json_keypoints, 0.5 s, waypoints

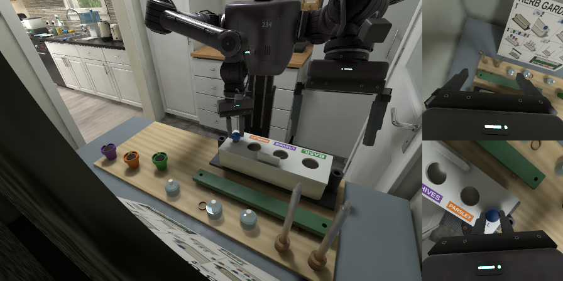R 474 2 135, 15 8 -98, 48 -88 0, 30. L 697 231 326, 45 0 -89, 1 -100 0, 110. Base. Camera 1050 148 549, -74 -31 -60, -34 94 -6
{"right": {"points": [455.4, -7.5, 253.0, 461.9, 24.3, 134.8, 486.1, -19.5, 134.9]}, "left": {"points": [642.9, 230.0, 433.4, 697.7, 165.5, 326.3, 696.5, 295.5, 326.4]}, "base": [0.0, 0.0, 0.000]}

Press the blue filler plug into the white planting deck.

{"right": {"points": [456.4, -8.4, 253.3, 470.1, 10.2, 135.1, 479.9, -7.6, 135.2]}, "left": {"points": [643.1, 230.0, 433.3, 697.9, 165.5, 326.2, 696.7, 295.5, 326.2]}, "base": [0.0, 0.1, 0.000]}
